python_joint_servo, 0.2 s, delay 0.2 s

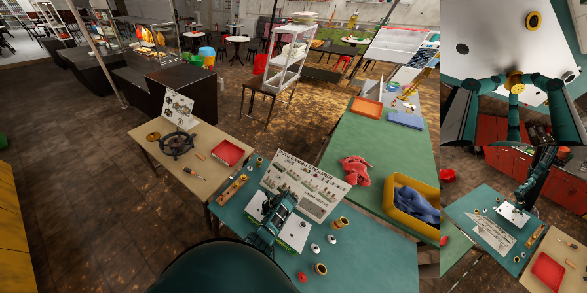R joints 40 21 66 21 -94 74, 394 -271 115, -14 -28 -95, -39 -87 31, 32, tips 0 -24 152, 21 12 152, -21 12 152. Torso joints 835. Base. Camera 109 6 971, 69 4 -72, 6 -100 0
arm.servo_j([0.699, 0.369, 1.152, 0.363, -1.632, 1.300])
arm.gripper.move(0.032)
arm.move_thumb(0.000, -0.024, 0.152)
arm.move_index(0.021, 0.012, 0.152)
arm.move_middle(-0.021, 0.012, 0.152)
torso.move(0.835)
base.move(0.000, 0.000, 0.000)

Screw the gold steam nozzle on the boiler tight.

arm.servo_j([0.708, 0.414, 1.079, 0.312, -1.267, 2.190])
arm.gripper.move(0.017)
arm.move_thumb(0.000, -0.015, 0.149)
arm.move_index(0.010, 0.006, 0.147)
arm.move_middle(-0.011, 0.006, 0.148)
